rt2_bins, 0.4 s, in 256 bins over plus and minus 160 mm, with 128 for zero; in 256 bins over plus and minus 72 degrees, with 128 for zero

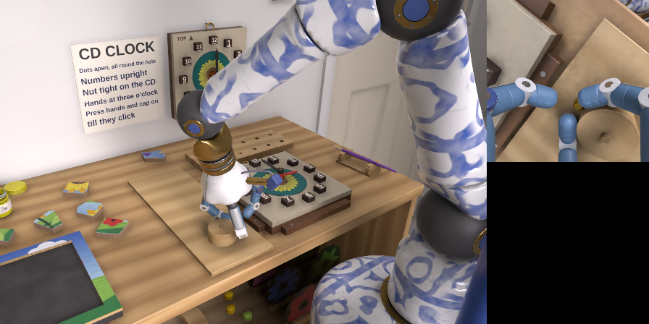R 359 174 22, 3 -33 -94, -8 94 -34, 22, tips 0 -19 132, 16 9 132, -17 9 132. Base. Camera -166 559 489, 71 -53 -46, -58 -81 3

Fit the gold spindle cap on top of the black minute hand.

0 128 128 121 128 128 128 215 128 128 128 128 128 128 128 128 128 128 128 128
